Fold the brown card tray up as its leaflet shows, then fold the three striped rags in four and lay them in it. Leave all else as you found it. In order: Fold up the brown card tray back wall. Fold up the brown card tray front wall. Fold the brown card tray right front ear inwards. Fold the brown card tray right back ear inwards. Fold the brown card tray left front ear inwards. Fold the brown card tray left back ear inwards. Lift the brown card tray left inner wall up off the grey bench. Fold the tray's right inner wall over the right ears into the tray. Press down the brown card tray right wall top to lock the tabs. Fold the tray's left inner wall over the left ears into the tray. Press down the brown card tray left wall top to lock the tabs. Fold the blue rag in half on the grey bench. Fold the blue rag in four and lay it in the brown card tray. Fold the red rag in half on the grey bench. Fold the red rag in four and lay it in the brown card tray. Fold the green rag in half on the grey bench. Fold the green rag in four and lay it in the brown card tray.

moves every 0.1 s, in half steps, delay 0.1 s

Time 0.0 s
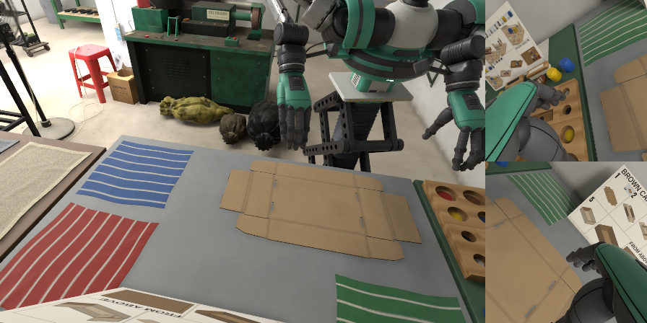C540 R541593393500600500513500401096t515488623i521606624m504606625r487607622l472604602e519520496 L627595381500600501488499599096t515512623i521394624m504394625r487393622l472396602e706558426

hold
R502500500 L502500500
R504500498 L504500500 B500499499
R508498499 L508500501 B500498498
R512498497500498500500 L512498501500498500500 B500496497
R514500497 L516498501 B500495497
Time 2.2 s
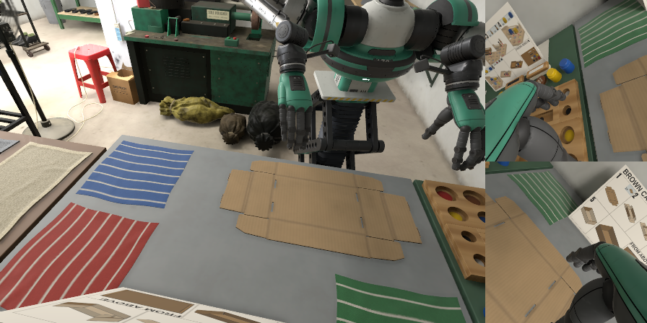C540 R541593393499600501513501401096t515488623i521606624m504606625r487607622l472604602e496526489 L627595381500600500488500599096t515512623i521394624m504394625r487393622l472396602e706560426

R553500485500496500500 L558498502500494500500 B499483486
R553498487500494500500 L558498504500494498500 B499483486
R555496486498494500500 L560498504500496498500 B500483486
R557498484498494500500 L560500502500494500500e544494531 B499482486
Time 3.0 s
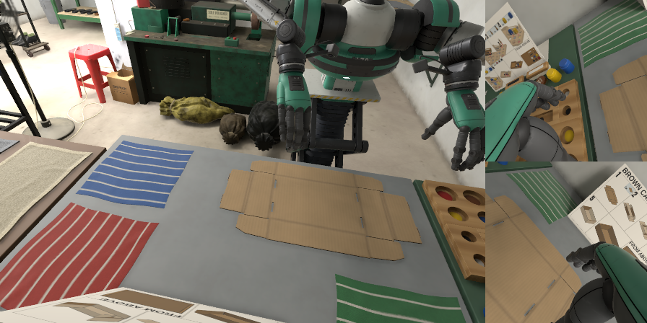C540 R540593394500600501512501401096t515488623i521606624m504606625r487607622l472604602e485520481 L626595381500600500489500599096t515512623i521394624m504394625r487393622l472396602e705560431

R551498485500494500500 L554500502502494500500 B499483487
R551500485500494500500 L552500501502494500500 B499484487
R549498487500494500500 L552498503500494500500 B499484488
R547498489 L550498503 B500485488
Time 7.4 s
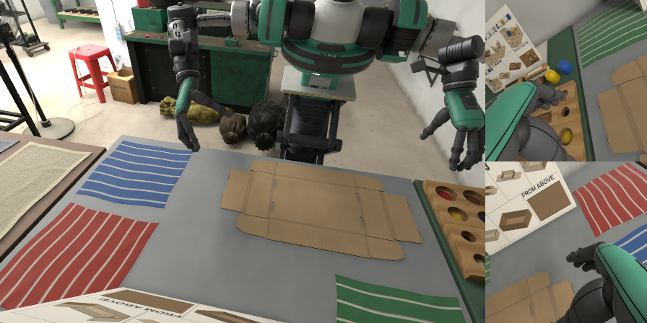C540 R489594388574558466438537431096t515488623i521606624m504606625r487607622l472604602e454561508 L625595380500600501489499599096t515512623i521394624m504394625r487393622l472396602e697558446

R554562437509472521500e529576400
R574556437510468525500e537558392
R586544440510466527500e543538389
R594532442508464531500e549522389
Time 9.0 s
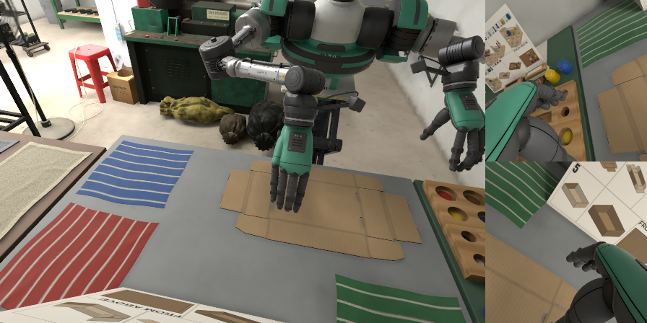C540 R540605358505598517482518403096t515488623i521606624m504606625r487607622l472604602e491567442 L625595380500600501489499599096t515512623i521394624m504394625r487393622l472396602e697558446

R504494498
hold
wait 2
Rm500498500
Ri498500500m500481499r500489501l500498501
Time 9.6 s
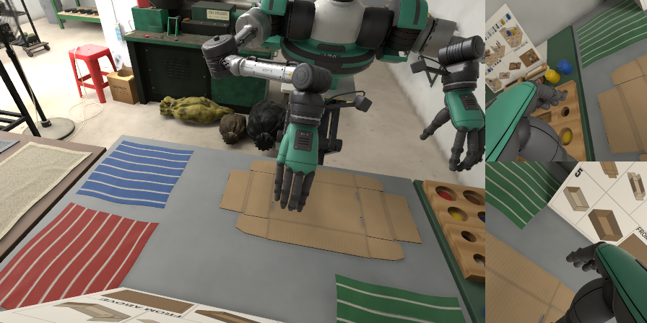C540 R540605358503598517483518403096t515488623i521606624m504606625r487607622l472604602e492567442 L625595380500600501489499599096t515512623i521394624m504394625r487393622l472396602e697558446

Ri496500500m500456485r500458494l502476507
Ri495500500m502444462r502436467l506446496
Rm502458456r503448447l507438468
Ri498500500m502481468r502477454l504461454
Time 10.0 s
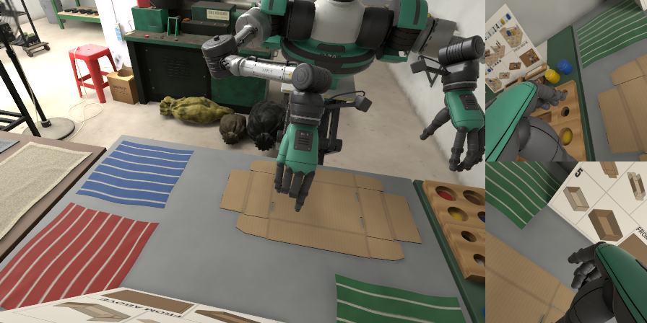C540 R540605358503598517483518403073t515488623i516605624m505548592r489543592l477551599e492567442 L625595380500600501489499599096t515512623i521394624m504394625r487393622l472396602e697558446

Rr501497475l502488462
Rm500498493r500500493
R500500500i500499500m500500495r500499497 Lm500501500r500501500
R500504496500498500500t500506501i500494501l500500498 L492502499500510500500t500494501i500506501m500506500r500506500l500504502
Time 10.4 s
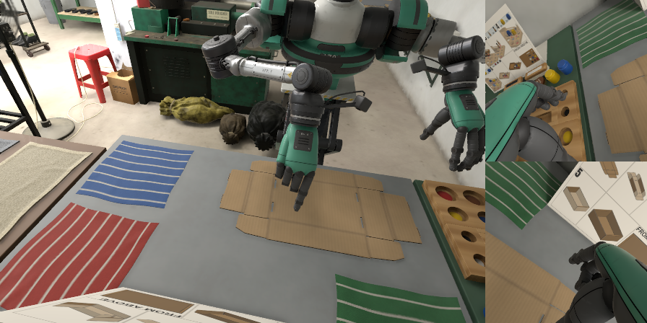C540 R540605358503598517483518403071t515488623i516605624m506543576r490540567l479539561e492567442 L625595380500600501489499599096t515512623i521394624m504394625r487393622l472396602e697558446

R503510492500496500500t500511501i500489501r500500499 L482508501500524500500t500489501i500511501m500512500r500512500l500509504
R503516488502494500500t500512501i499486499 L474514500500534500500t500489501i500512501m500512500r500512500
R503518484502494500500t500511499i499486492 L470516500500538500500t500488500i500512500m500512500r500512500l500504502
R503518484500492500500t500511493i500486485 L470516500500538500500t500497500i500501500m500501500r500506500l501505503
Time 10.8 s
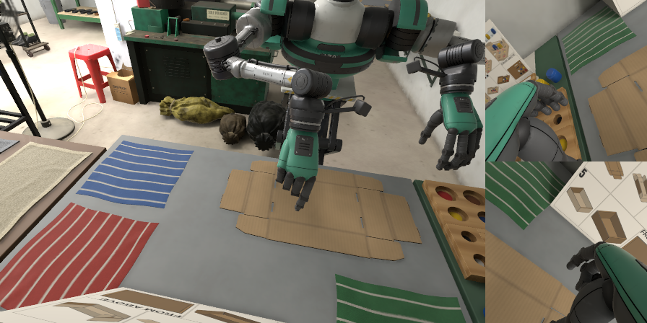C540 R540607356503598518486518403053t515499624i515591624m506544574r490540566l478539560e493567441 L622597380501600501507499600080t515501624i521406626m504406625r488405622l472404606e698558446

R503516486500492500500t500513486i501489485 L470514500500538500500t500487500i500506500m500503500r500505500l501507503
R501516486500494500500t500511484i500497492 L470514500500538500500t500497500i500502500m500503500r500502500l501508503
R503516486502494500500t500504491i501497496 L470514500498540502500t500496500i500504500m500505500r500504500
R503518484502492500500t500501497i500501500 L470516500500540502500i500503500m500505500
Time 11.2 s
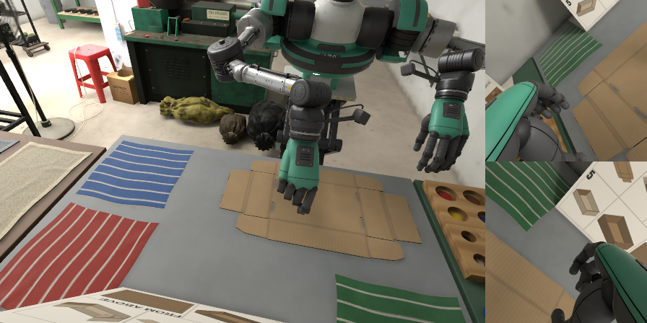C540 R541611353502598519492519402031t516515609i516579609m506544574r490540566l478539560e497568440 L614600380501600500537499593065t515492624i521412626m504411625r488412622l473412609e697560446

R503516484500492500500t500504500i501495499m500500499r500500499l501500499 L472514500500538500500t500486499i500506500m500502500r500502500
R503516486500494500500t500503497i500499499m501500500r500501500l501500500 L472514498500538500500t500499500i500501500m500502500
R503516486500494500500t500505499i500496499m500500499r500500499l500500499 L470514500500538500500t500493500i500504500m500503500
R503516486502494500500t501500498i500501500m500500501r500500501l500500501 L470516500500538502500t500507500i500498500m500501500
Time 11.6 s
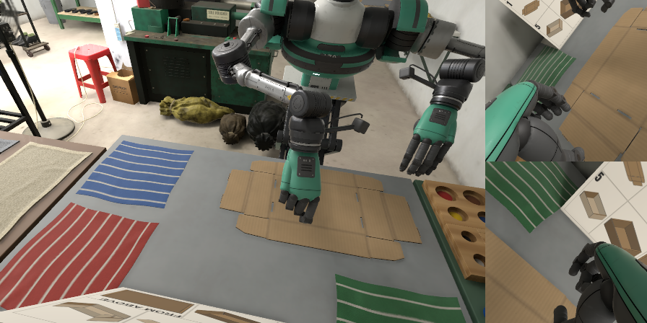C540 R542614350501598520496520402027t516517608i516576608m506544574r490540566l479539560e499569439 L610603380501600500558499582056t515486624i521416626m504414625r488414622l473412610e696561444

R503516484502492500500t500499499i500501500l501500500 L470516500500538502500
R503516488l501500500 L470514500500538500500
R501514492 L470514500498538500500e483504479
R500514496500500500500 L470514500498538500500
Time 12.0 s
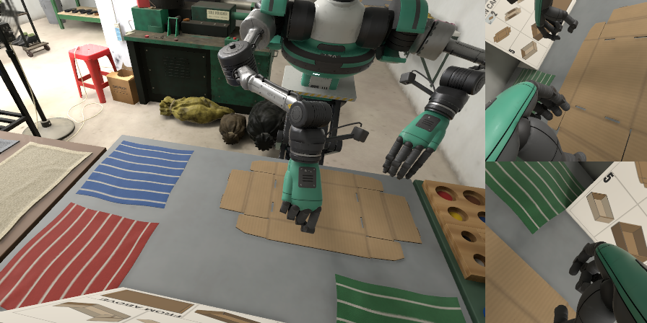C540 R542618347500598521500521402028t516517607i516576608m506544575r490540567l479539560e503569437 L602607380500600500580499561062t515491624i521414626m504415625r488414622l473412610e693563440

R500514498502500500500 L472514500500538500500
R500514498 L470514500500540500500
R502514498502500500500 L470516500500540500500
R502516498502500500500 L470516500500538500500
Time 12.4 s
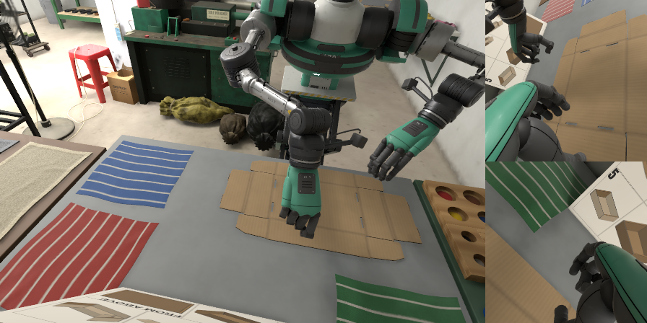C540 R542621347500597523500523403028t516517607i516577608m506544575r490540567l479539560e505570437 L596610380500600500593500537062t515492624i521414626m504415625r488414622l473412610e688565435

R502516498502500500500 L470514500500538500500
R500514498502500500500 L468522500500536500500
R500514498 L464538498500534500500
R502514498502500500500 L460550497500534500500
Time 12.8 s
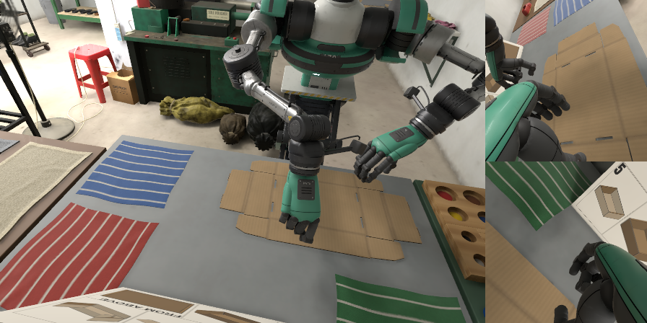C540 R543625347500597524500524403028t516517607i516577608m506544575r490540567l479539560e507571436 L590615380500600500599500512062t515492624i521414626m504415625r488414622l473412610e681569429

R502516498 L458554497500534500500
R502514498502500500500 L458552497500532500500
R500516498502500500500 L458552497500532500500e448522474
R500510498 L468538498498524502500e459514481
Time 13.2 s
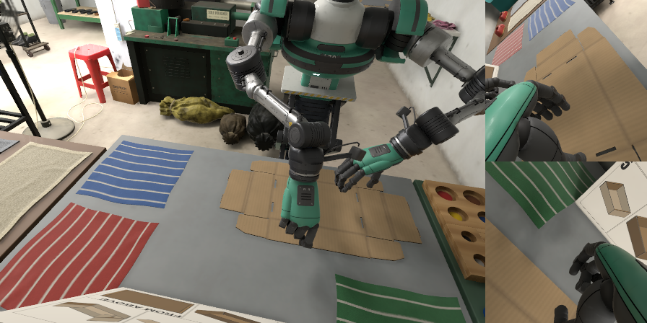C540 R543628346500597526500526403028t516517607i516577608m506544575r490540567l479539560e509572436 L581626379500600501599500488062t515492624i521414626m504415625r488414622l473412610e671575424

L484518499498512502500
hold
hold
hold
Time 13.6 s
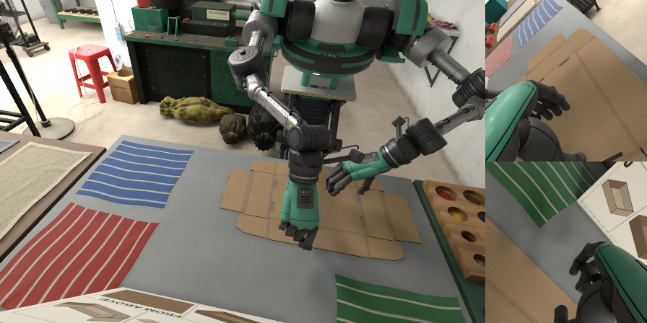C540 R543629346500597526501526403028t516517607i516577608m506544575r490540567l479539560e510572436 L579629379500600500599500483062t515492624i521414626m504415625r488414622l473412610e668576423

R500502500 L500502500
R500512500 L500510500
R500524500 L500520500
R500530500 L500524500
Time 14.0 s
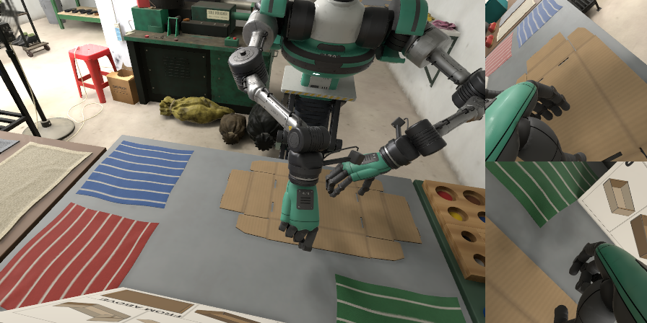C540 R543631346500597526500526403028t516517607i516577608m506544575r490540567l479539560e511573436 L579631379500600500599500483062t515492624i521414626m504415625r488414622l473412610e668576423

R500532500 L500526500
R500532500 L500524500
R500528502 L500524502
R500516502 L500514502
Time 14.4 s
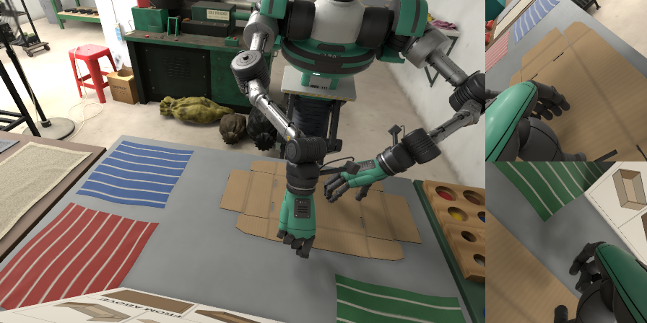C540 R543637346500597526500526403028t516517607i516577608m506544575r490540567l479539560e513575436 L579636379500600500599500483062t515492624i521414626m504415625r488414622l473412610e667579424

R500506500 L500506500
R500500500
hold
hold
hold
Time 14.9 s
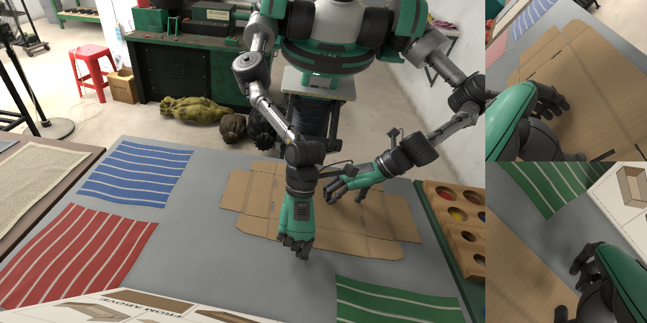C540 R543638346500597526500526403028t516517607i516577608m506544575r490540567l479539560e513576436 L579637379500600500599500483062t515492624i521414626m504415625r488414622l473412610e667579424

R500504500 L500502500
R500506500 L500506500
R500506500
hold
hold
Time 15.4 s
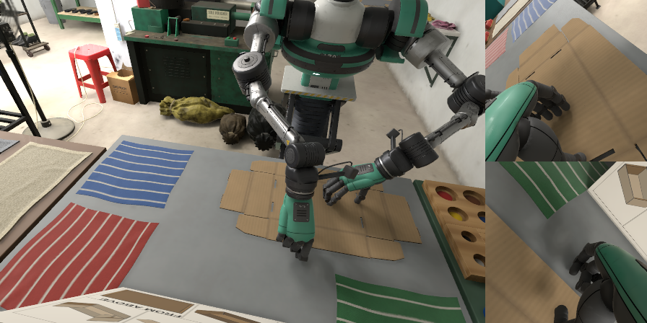C540 R543639346500597526500526403028t516517607i516577608m506544575r490540567l479539560e513576436 L579637379500600500599500483062t515492624i521414626m504415625r488414622l473412610e667579424

hold
R500502502 L500504502
R500504502 L500506502
R500504500 Lm500499500
hold
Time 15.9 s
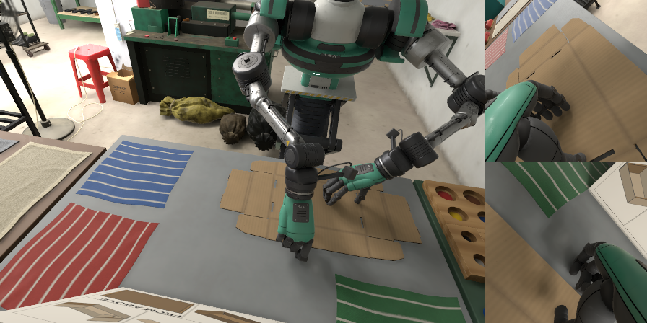C540 R543640346500597526500526403028t516517607i516577608m506544575r490540567l479539560e513576436 L579637379499600499599500483062t515492624i521415626m504415625r488414622l473412610e667579424

hold
hold
R500502500 L500508500
R500506500 L500510500
Li500500499
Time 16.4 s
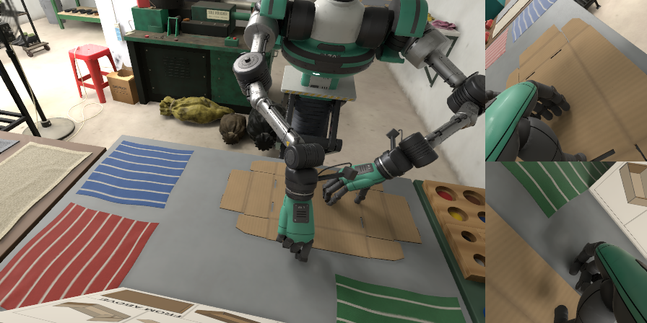C540 R543641346500597526500526403028t516517607i516576607m506544575r490540567l479539560e514576436 L579637379499600499599500483062t515492624i521415626m504415625r488414622l473412610e667579424

hold
Lt499499501
hold
Ri500501501 Li500500501m499499501
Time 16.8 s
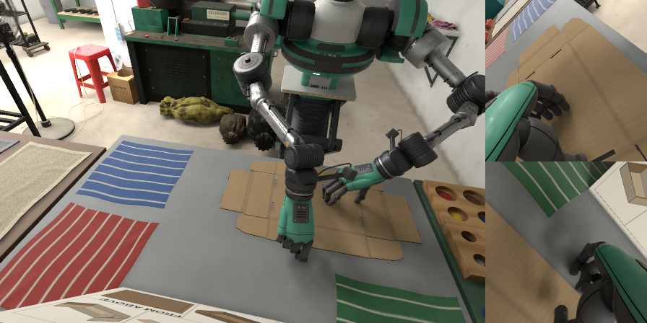C540 R543641346500597525500525403028t516517607i516576607m506544575r490540567l479539560e514576436 L579637379500600499599500483063t515493625i521415625m504415625r488414622l473412610e667579424

R500502502
R502504506
R501504512 L502512500t500501500i500501500
R501504514 Lt500495500i500504500m500502500
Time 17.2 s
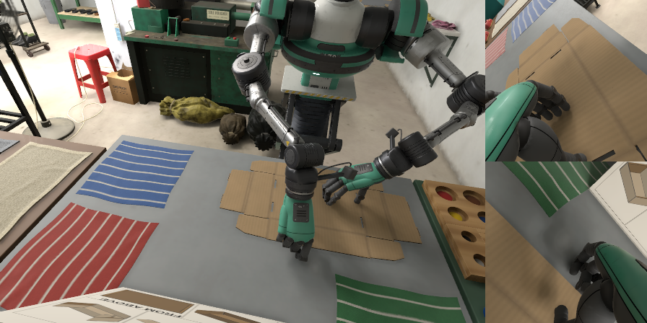C540 R543640347500597525500525403028t516517607i516577608m506544575r490540567l479539560e512577437 L579637379500600499599500483063t515493625i521415626m504415625r488414622l473412610e667579424

R501506514e482500503 Lt501488499i500507499m500503499
R501506512e484498503 Lt501485499i500508500m500504500
R501506512 Li500505500
R503506514 Lt500490499i500501500m501500500
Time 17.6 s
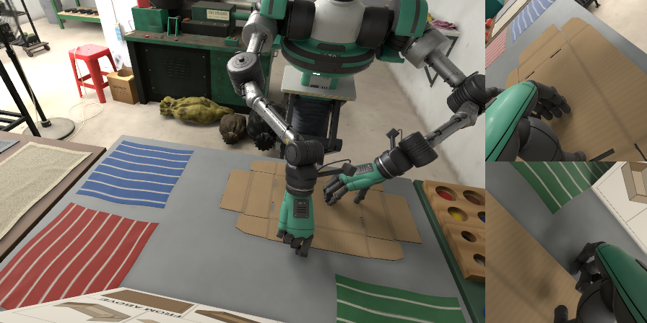C540 R544640349500597525500525403028t516517607i516577607m506544575r490540567l479539560e508577438 L579637379500600499599500483052t515487624i521420625m504418625r488414622l473412610e667579424

R501506512 Lt500497500i500499500m500498500
Lt500500499i500498500
Ri500496500 Lt500501500i500497500m500498500
Lt500502500i500496500m500498500
Ri500495500 Lt500503500
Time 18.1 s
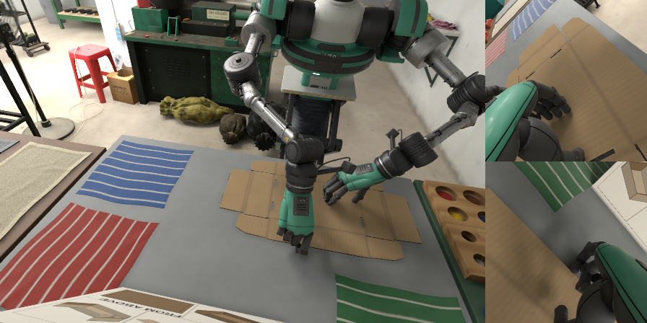C540 R544640350500597524500524403030t516517607i516580608m506544575r490540567l479539560e507578438 L579638379500600499599500483053t515486624i521420625m504417625r488414622l473412610e667579424

Ri500494500
R502504504 Lt500503500i500497500
R502500504 Lt499503501
R502498504i500494500
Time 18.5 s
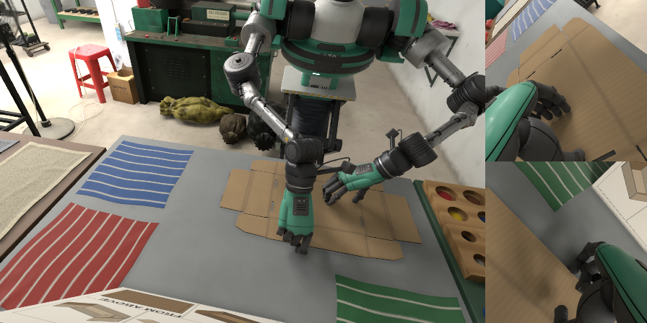C540 R544640351500597525500525403029t516517607i516579608m506544575r490540567l479539560e507578438 L579638379500600500599500483055t516488624i521418625m504416625r488414622l473412610e667580424

R502494502i501494500 Lt499503501
R502492502i501495499
R502490502 Lm500499500
R502490502
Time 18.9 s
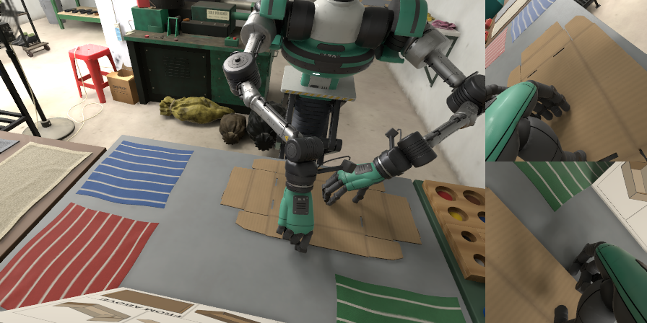C540 R544639351500597525500525403028t516517607i516576608m506544575r490540567l479539560e506577439 L579637379500600500599500483058t516489624i521416625m504416625r488414622l473412610e667579423

R502490502i500499499
R500490500i499503500
R500492500
hold
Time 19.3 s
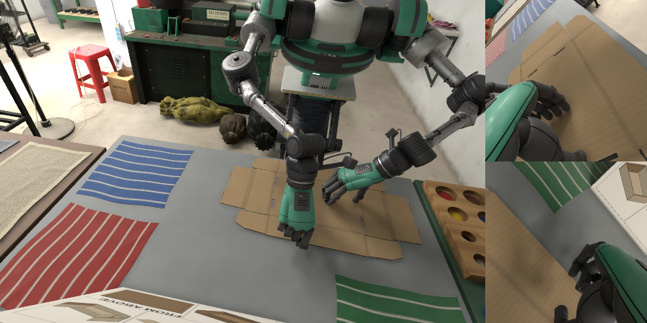C540 R544637352500597525500525403027t516517607i516575607m506544575r490540567l479539560e505577439 L579637379500600499599500483059t516489625i521416625m504415625r488414622l473412610e667579423

Ri500501500
Ri500501500
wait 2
R500482496 L502510500
R501464492 L502508500
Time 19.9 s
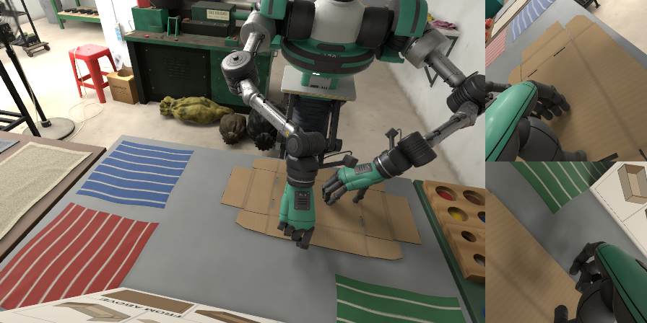C540 R544636352500597525500526403028t516517607i516577607m506544575r490540567l479539560e505576438 L579637379500600499599500483059t516489625i521416625m504415625r488414622l473412610e667579423

R499452490
R499458492 L504506498
R500472494
R500490498
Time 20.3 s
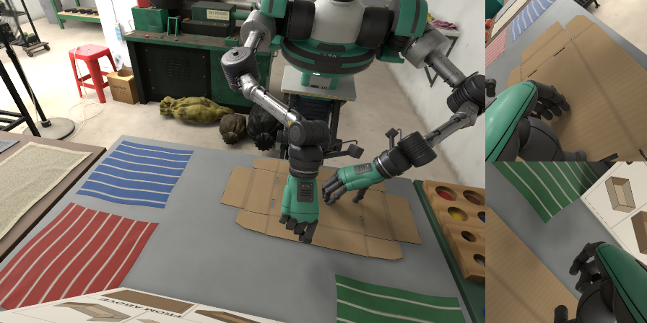C540 R544627350500597525500525403028t516517607i516577607m506544575r490540567l479539560e505573437 L579637379500600500599500483059t516489625i521416625m504415625r488414622l473412610e667579423

Lt498503500i500499501
Lt498504499
L502506500i500499500
Lt498504500 B496500500
Lt500501500 B484500500
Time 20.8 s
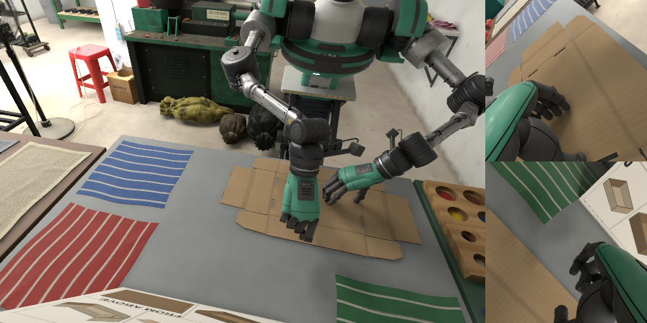C540 R544627350500597525500525403028t516517607i516577607m506544575r490540567l479539560e505573438 L579638379499600500599500483062t515492624i521415625m504415625r488414622l473412610e667580424

B467500500
R501494508500500500500 B454500500
Lt504499501m500499501 B449500500
R504492506 Lt504498501 B455500499
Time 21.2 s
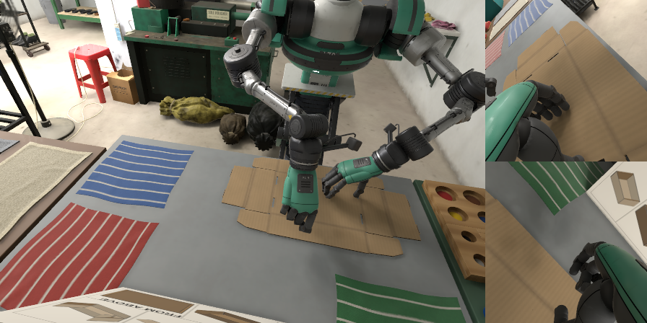C540 R546628363500596526500526404028t516517607i516577607m506544575r490540567l479539560e508573453 L581638392500600500599500483064t513493624i521414625m504415625r488414622l473412610e670580440

B469500499
Lt501499500 B487500500
Lt499500500
hold
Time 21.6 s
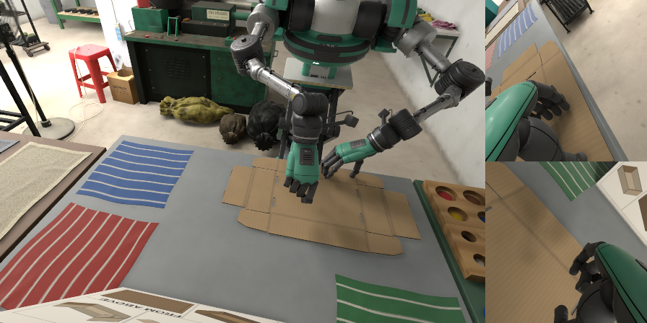C540 R548626375500597525500525403028t516517607i516577607m506544575r490540567l479539560e510573462 L584637404499600499599500483062t516492625i521414625m504414626r488414622l473412610e672580448

hold
Lt497500500
hold
Lt497500500
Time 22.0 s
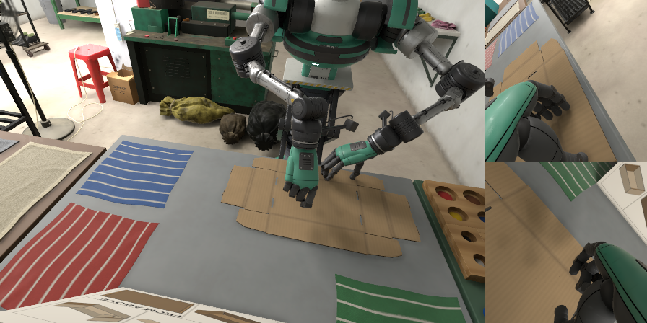C540 R548627374500597526500526403028t516517607i516577607m506544575r490540567l479539560e510573461 L583637403500600499599500483063t516492625i521414625m504414625r488414622l473412610e671580447

hold
hold
Lt498500499
L500500500t498501499i500499500r500499500l500499500
R496496500498498500500 L499490492t497507499i500494500m500493499r500493500l499494498
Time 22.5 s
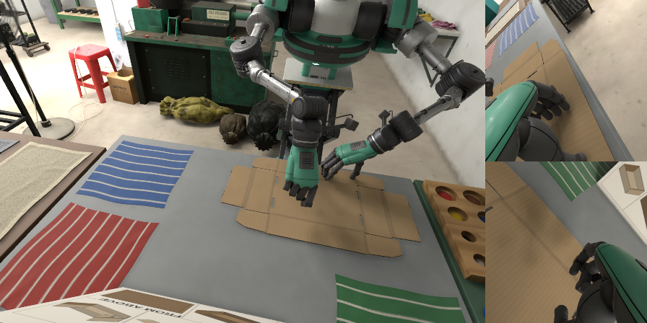C540 R548627374500597526500526403028t516517607i516577607m506544575r490540567l479539560e510573461 L583637403500600500599500483063t514492624i521414625m504414625r488414622l473412610e672579448

R488492499496496500500 L495476478t500513500i500488500m500486499r500488500l499490496
R482488501494494500500 L491472459t501516500i500486500m500482499r500485500l500491496
R480488503494494500500 L489484449500502500500t502514499i500489500m500485500r500486500l500489495
R480488501494494500500 L488496443500504500500l500491495
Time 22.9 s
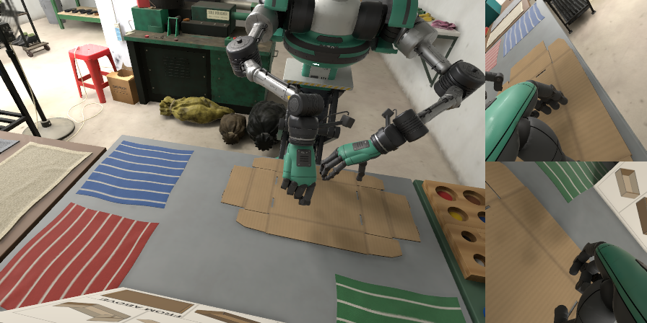C540 R545625374499597522504522403028t516517607i516577607m506544575r490540567l479539560e506573463 L582634396500600500598500483096t514509624i521399625m504396625r488398622l473404606e666578445

R480488501494494500500 L490498439500504500500i500496499
R480488501494494500500 L490498439500504500500i500497499l499496498
R480488501494494500500 L490500441500504498500l499496498
R486490501 L491498455498504500500
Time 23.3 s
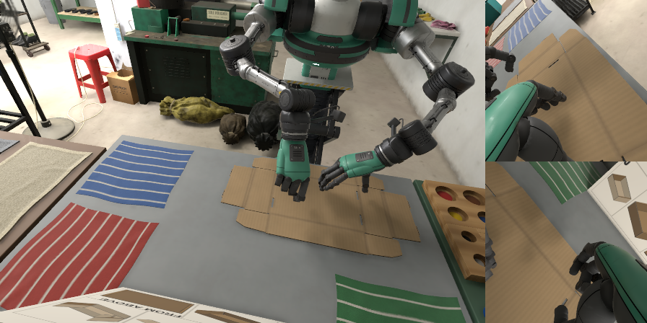C540 R541623373498598518508518402028t516517607i516577607m506544575r490540567l479539560e501573465 L580634384500600501598500480096t515512623i521395625m504393625r488394622l472397603e654577440

R492494501498498500500 L495498478498502500500
hold
hold
L500500502
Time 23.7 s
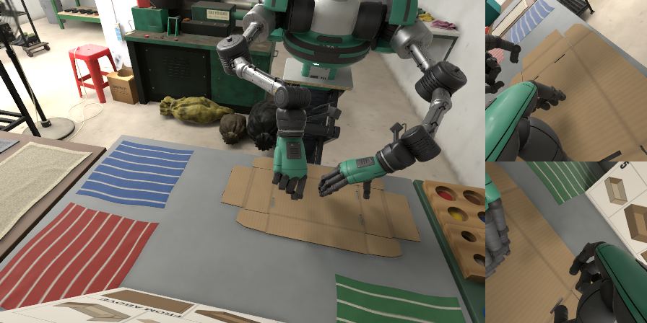C540 R540622373498599517509517402028t516517607i516577607m506544575r490540567l479539560e500573465 L580633381500600500598500479096t515512623i521394624m504393625r488394622l472396602e650577439

R500500500
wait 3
L500500502
Lt500504499i500495498m500498499r500499499
Lt500512495i500486493m500491496r500494497l500498498
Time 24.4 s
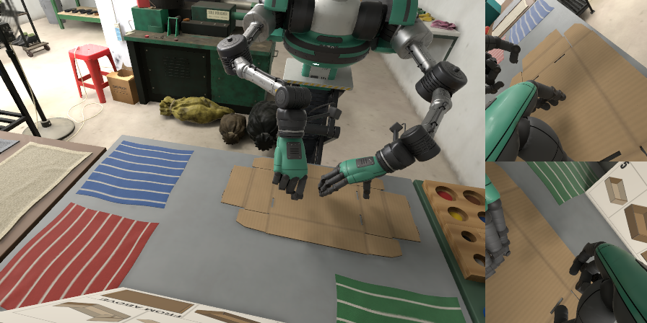C540 R540622373498599517509517402028t516517607i516577607m506544575r490540567l479539560e500573465 L579634381500600500598500479096t515512623i521394624m504393625r488394622l472396602e650577440

Lt499518489i500482489m500483489r500486492l499491494
Lt500519486i500485488m500482487r500483489l499487490
Lt499513489i500486488m500489491r500483487l497481483
Lt501506494i500491491m500491493
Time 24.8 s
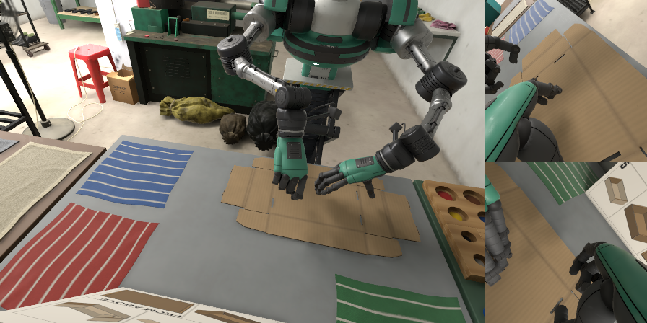C540 R540622373498599517509517402028t516517607i516577607m506544575r490540567l479539560e500573465 L579634381500600500598500479096t515529614i521379617m504378616r487381615l472389598e650577440

Lt500503497i500494494r500493494
Ll500497496
Rt501500500i500501501 Lt500501498i500500499
Rt516508504i499511505m500500507r500500501
